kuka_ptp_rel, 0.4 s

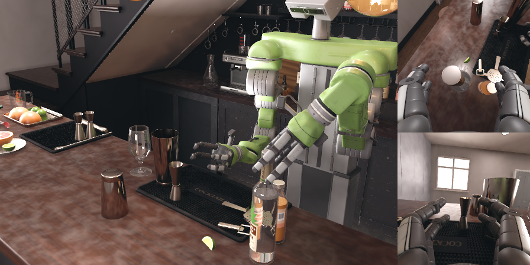R joints -20 -54 50 109 84 23 -17, 507 -129 111, 97 0 24, -2 -99 11, 61, tips 18 -41 146, 18 36 146, -18 37 147, -18 -37 147. L joints 17 55 63 10 98 -144 83, 672 218 252, 32 -54 -78, -91 -40 -10, 126, tips 18 74 147, 18 -74 147, -18 -74 147, -18 74 147. Torso joints 772. Camera 1421 677 639, -70 -63 -34, -67 74 0

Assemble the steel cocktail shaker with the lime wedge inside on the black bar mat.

R: PTP_REL {A1 7.16, A2 8.29, A3 0.88, A4 -6.12, A5 1.37, A6 -28.83, A7 10.07}
R: GRIP(40.1)
R: SET_thumb({thumb_x 0.0, thumb_y 9.3, thumb_z -1.0})
R: SET_index({index_x 0.0, index_y -9.7, index_z -1.9})
R: SET_middle({middle_x 0.0, middle_y -9.6, middle_z -1.9})
R: SET_ring({ring_x 0.0, ring_y 9.6, ring_z -1.9})
L: PTP_REL {A1 -0.01, A2 -0.07, A3 0.13, A4 -0.01, A5 0.03, A6 -0.04, A7 0.06}
